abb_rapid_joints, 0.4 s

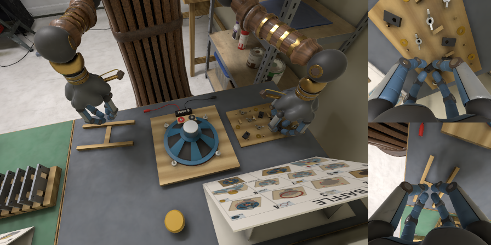R joints 9 -19 4 121 1 -101 28, 382 -312 103, 0 0 -100, 76 -64 0, 17, tips 0 -18 179, 18 0 179, 0 18 178, -18 0 179. L joints 2 15 4 73 -1 -89 -3, 650 291 27, -1 0 -100, -100 -6 1, 28, tips 0 24 179, 24 0 179, 0 -24 179, -24 0 179. Torso joints 623. Base. Camera 860 -173 621, -53 18 -83, 39 92 -4
T_ROB_R: MoveAbsJ [8.5,-19.0,3.6,120.6,1.2,-101.3,28.4], vmax, fine, tool0;
T_ROB_R: g_MoveTo 16.6;
T_ROB_R: Set_thumb [0.0,-18.1,178.9];
T_ROB_R: Set_index [18.3,0.0,178.6];
T_ROB_R: Set_middle [-0.2,18.0,178.4];
T_ROB_R: Set_ring [-17.6,0.1,178.5];
T_ROB_L: MoveAbsJ [2.0,15.5,4.2,73.5,-1.0,-89.1,-2.7], vmax, fine, tool0;
T_ROB_L: g_MoveTo 28.1;
T_ROB_L: Set_thumb [0.0,23.9,178.8];
T_ROB_L: Set_index [23.9,-0.1,178.6];
T_ROB_L: Set_middle [0.3,-23.8,179.0];
T_ROB_L: Set_ring [-24.3,-0.2,178.7];
Set_torso [622.7];
Set_base [0.0,0.0,0.0];

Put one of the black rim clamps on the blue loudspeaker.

T_ROB_R: Set_thumb [0.0,-17.9,178.9];
T_ROB_R: Set_index [18.4,0.1,178.5];
T_ROB_R: Set_middle [-0.3,18.4,178.6];
T_ROB_R: Set_ring [-18.0,0.2,178.7];
T_ROB_L: MoveAbsJ [2.0,15.4,4.2,73.6,-1.0,-89.1,-2.8], vmax, fine, tool0;
T_ROB_L: g_MoveTo 19.9;
T_ROB_L: Set_thumb [0.0,20.1,178.9];
T_ROB_L: Set_index [18.9,-0.1,178.6];
T_ROB_L: Set_middle [0.3,-20.3,179.2];
T_ROB_L: Set_ring [-19.3,-0.2,178.7];
Set_base [0.1,0.1,0.0];
